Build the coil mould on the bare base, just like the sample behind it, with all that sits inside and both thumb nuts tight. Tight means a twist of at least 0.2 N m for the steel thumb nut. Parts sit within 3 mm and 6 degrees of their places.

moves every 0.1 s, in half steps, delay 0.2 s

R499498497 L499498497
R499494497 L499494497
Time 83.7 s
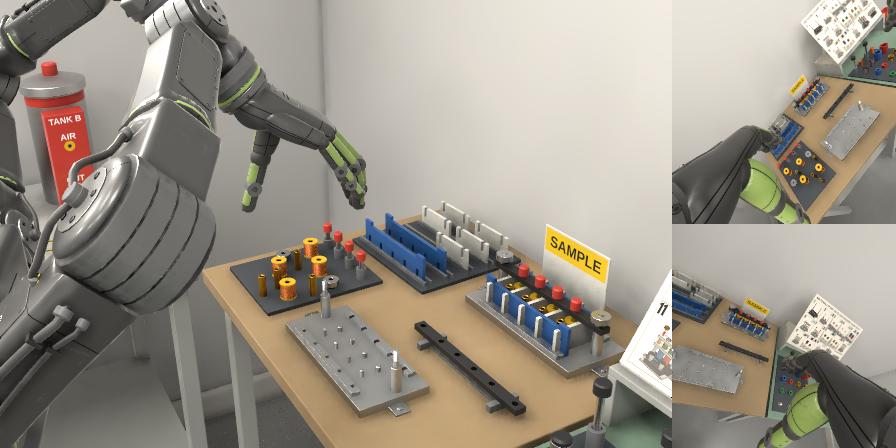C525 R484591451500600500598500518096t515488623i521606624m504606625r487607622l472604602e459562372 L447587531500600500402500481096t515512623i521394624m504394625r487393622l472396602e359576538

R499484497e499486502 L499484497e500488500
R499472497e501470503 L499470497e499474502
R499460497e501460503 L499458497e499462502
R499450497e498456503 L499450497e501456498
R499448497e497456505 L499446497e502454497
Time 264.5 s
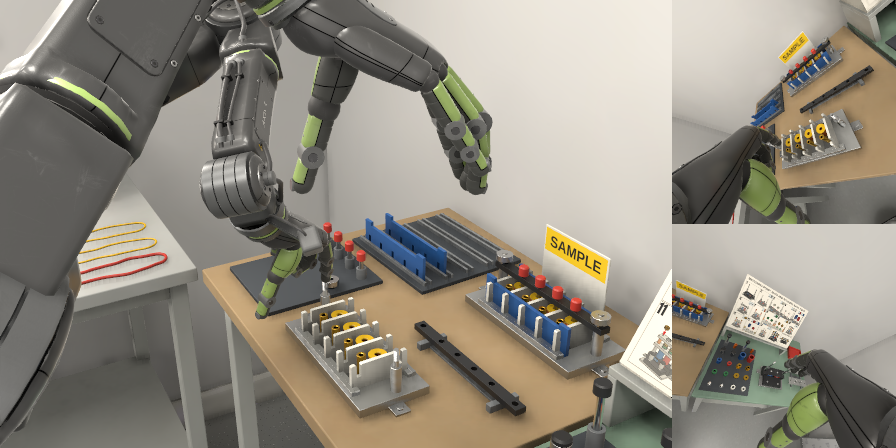C525 R503556381499600500599501510096t515488623i521606624m504606625r487607622l472604602e454546318 L479634473485598515433501426071t515512623i517395624m506457580r490460566l479461559e462555516

Lm502451517
Lm502473502
Lm501488499
hold
hold
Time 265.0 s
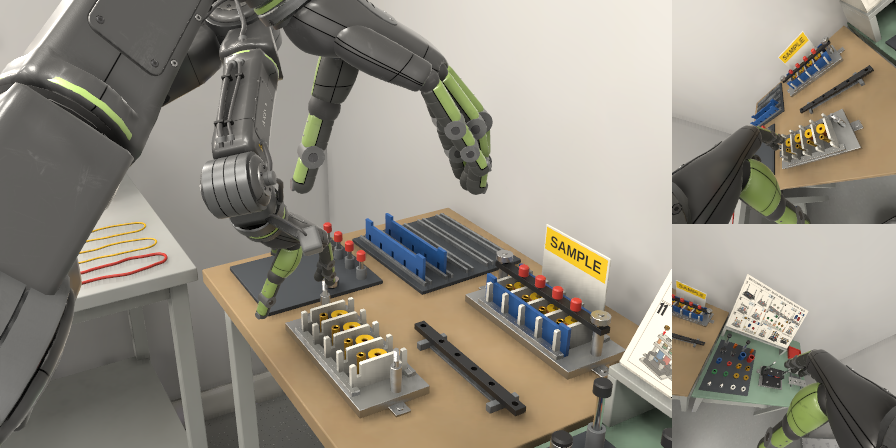C525 R503556381499600500599501510096t515488623i521606624m504606625r487607622l472604602e454546318 L479634473485598515433501426096t515512623i524395624m506398626r490460566l479461559e462555516

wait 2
L514504536498504499500t500484501i500512501m500511500
L532510572498506496500t500483501i500514501m500512500
L537514591496508495500t500485501i500512500m500512500
L537514594496508495500t500486500i500510499m500512500e440512578
L539514595496508495500t499485500i500511500m500512500e436514573
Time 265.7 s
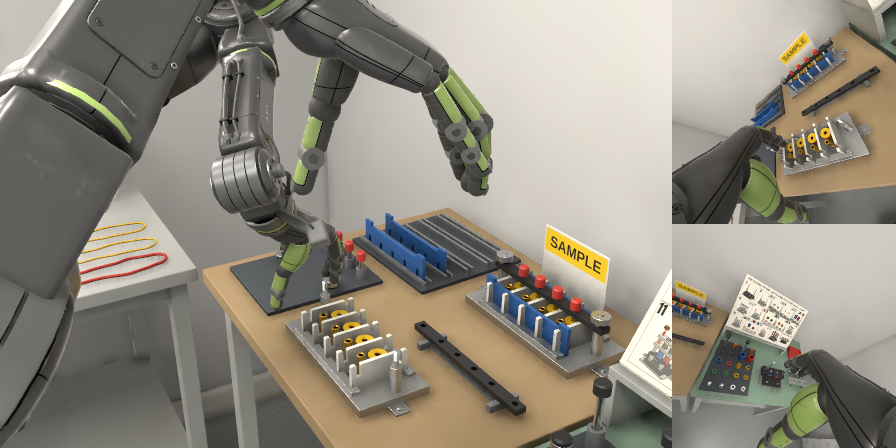C525 R504556380499600500599501510096t515488623i521606624m504606625r487607622l472604602e454546318 L483635481486598515431501427080t515499624i523406626m506403625r490460566l479461559e457556524

L541512592496510495500t500486500i500512500m500512500e434534572
L541514592496510495500t500489500i500512500m500512500e431544569
L542514594496508495500t500491500i500512500m500512500e436552557
L541514596496508495500t500492500i500512500m500512500e440546546
L541514596496508495500t500502500i500501500m500502500
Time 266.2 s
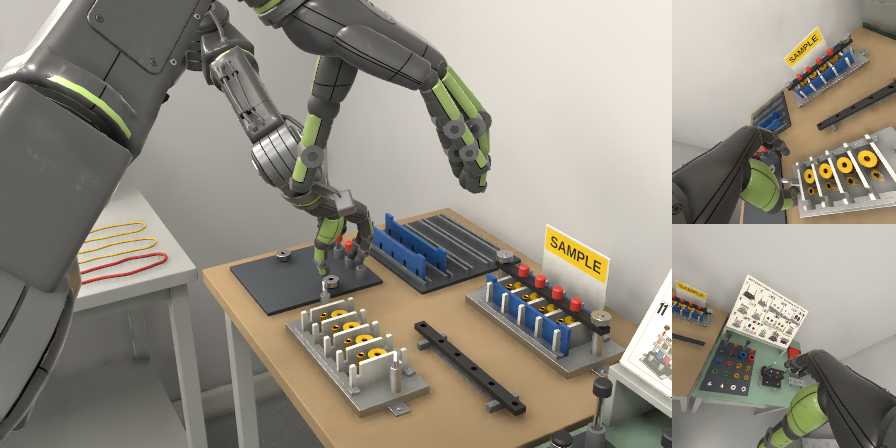C525 R503556381499600500599501510096t515488623i521606624m504606625r487607622l472604602e454546318 L493639504490599512426500433046t515481624i523421625m506419625r490460566l479461559e440563544

L542514594496508495500t501491498i500505499m500505499r500499499l500499499
L543512593497508494500t500497500i500504500m500505500r500500501l500499500
L544512591495510492500t501488497i499507499m500507498r500500499l500500499
L544512591494510494500t502477492i498513497m499512496r500500497l500500498
R497498498 L543512593496508495500t500497500i500502500m500502500r500499500l501500500
